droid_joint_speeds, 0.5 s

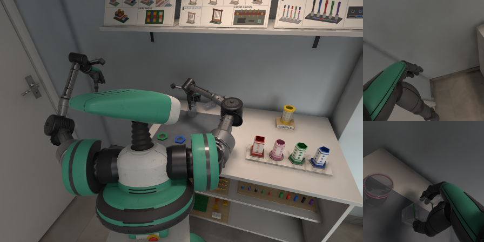R joints 115 33 -97 71 64 -71 65, 737 -196 85, 0 1 -100, 94 -35 0, 48, tips 15 14 124, 24 77 125, 7 77 125, -10 40 60, -21 40 54. L joints 106 43 -42 73 58 -98 15, 669 328 286, 0 0 -100, -100 0 0, 96, tips 15 12 123, 21 -106 124, 4 -106 125, -13 -107 122, -28 -104 102. Torso joints 114. Base. Camera -386 -146 784, 81 2 -59, -1 -100 -5

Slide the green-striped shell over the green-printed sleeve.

[0.06, 0.49, -0.01, 0.59, -0.04, -0.07, 0.07, 0.66, 0.000, 0.000, 0.000, 0.000, 0.000, 0.000, 0.000, 0.000, 0.000, 0.000, 0.003, -0.005, -0.001, 0.003, -0.006, -0.01, 0.00, 0.00, 0.00, 0.00, 0.01, 0.00, 0.00, 0.000, 0.000, 0.000, 0.000, 0.000, 0.000, 0.000, 0.000, 0.000, 0.000, 0.000, 0.000, 0.000, 0.000, 0.000, 0.003, 0.000, 0.000, 0.000]
